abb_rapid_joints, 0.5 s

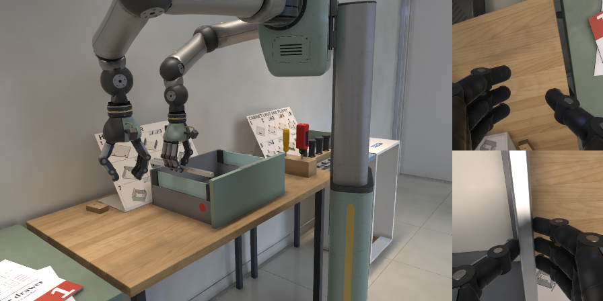R joints 82 1 -110 90 -67 -9 111, 430 63 172, 1 4 -100, 39 92 4, 10, tips 0 -15 144, 23 12 146, 0 12 147, -23 12 146. L joints 92 67 -111 114 -72 -7 1, 434 366 240, 1 0 -100, 70 72 0, 36, tips 0 28 145, 23 -26 146, 0 -26 146, -23 -26 146. Torso joints 910. Base. Camera -106 1171 521, 31 -92 -24, -95 -31 -4
T_ROB_R: MoveAbsJ [81.6,1.5,-110.1,90.3,-67.4,-9.3,111.5], vmax, fine, tool0;
T_ROB_R: g_MoveTo 9.7;
T_ROB_R: Set_thumb [0.0,-15.2,143.8];
T_ROB_R: Set_index [23.0,12.3,146.4];
T_ROB_R: Set_middle [0.0,12.2,146.8];
T_ROB_R: Set_ring [-23.0,12.3,146.4];
T_ROB_L: MoveAbsJ [92.5,67.4,-111.1,114.0,-71.8,-7.0,1.1], vmax, fine, tool0;
T_ROB_L: g_MoveTo 36.0;
T_ROB_L: Set_thumb [0.0,28.0,145.2];
T_ROB_L: Set_index [23.0,-25.7,146.3];
T_ROB_L: Set_middle [0.0,-25.6,146.5];
T_ROB_L: Set_ring [-23.0,-25.8,146.5];
Set_torso [910.4];
Set_base [0.0,0.0,0.0];

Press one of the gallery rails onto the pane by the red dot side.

T_ROB_R: MoveAbsJ [81.0,1.2,-110.4,89.8,-66.9,-9.8,111.1], vmax, fine, tool0;
T_ROB_R: g_MoveTo 0.0;
T_ROB_R: Set_thumb [0.0,8.8,131.8];
T_ROB_R: Set_index [23.0,-2.5,139.6];
T_ROB_R: Set_middle [0.0,-3.7,139.8];
T_ROB_R: Set_ring [-23.0,-3.6,139.5];
T_ROB_L: g_MoveTo 36.7;
T_ROB_L: Set_thumb [0.0,28.2,145.1];
T_ROB_L: Set_index [23.0,-25.8,146.2];
T_ROB_L: Set_middle [0.0,-25.7,146.3];
T_ROB_L: Set_ring [-23.0,-25.9,146.4];
Set_base [0.1,0.0,0.0];
